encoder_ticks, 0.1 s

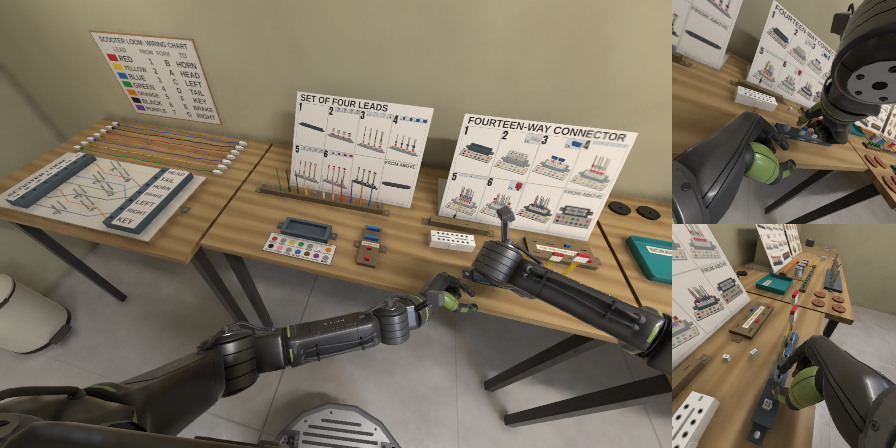R joints 47 53 -72 105 21 -102 158, 482 -370 858, 47 -7 -88, -15 -99 0, 9, tips 15 30 124, 16 64 125, 7 44 74, -10 40 67, -22 39 59. L joints 29 -1 -74 78 -19 -23 126, 403 -268 856, -4 -93 -38, -100 5 0, 7, tips 15 -31 124, 15 -63 125, 7 -43 74, -10 -41 65, -21 -39 60. Torso joints 461. Base. Head 6 49. Camera 100 5 1427, 66 7 -75, 10 -99 0
2586,2649,1227,3246,2285,892,3849,9,15,30,124,16,64,125,7,44,74,-10,40,67,-22,39,59,2383,2042,1204,2940,1835,1786,3484,7,15,-31,124,15,-63,125,7,-43,74,-10,-41,65,-21,-39,60,461,0,0,2048,2116,2602

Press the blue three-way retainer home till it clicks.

2597,2650,1210,3238,2290,901,3856,9,15,30,124,15,63,126,6,44,74,-10,40,67,-21,39,59,2384,2042,1204,2942,1836,1785,3483,7,15,-31,124,15,-63,125,6,-43,74,-10,-41,65,-21,-39,60,460,0,0,2048,2116,2602
